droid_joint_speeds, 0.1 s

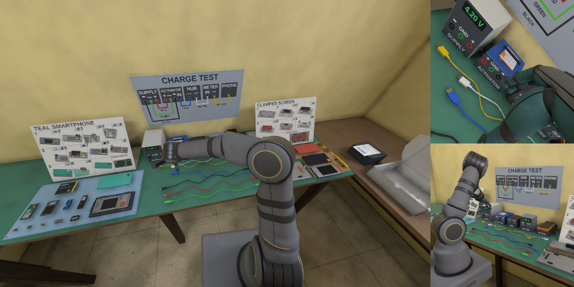R joints 8 31 60 104 -71 48 79, 463 285 147, 0 0 -100, 99 13 0, 81, tips 13 -10 103, 20 89 104, 5 90 105. Torso joints 514. Base. Head -6 44. Camera 22 151 690, 71 -7 -70, -10 -99 0

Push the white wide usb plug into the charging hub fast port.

[0.01, 0.00, 0.00, 0.00, 0.00, -0.01, -0.01, 0.00, 0.000, 0.000, 0.000, 0.000, 0.000, 0.000, 0.000, 0.000, 0.000, 0.000, 0.239, -0.024, 0.21, 0.00, 0.00]
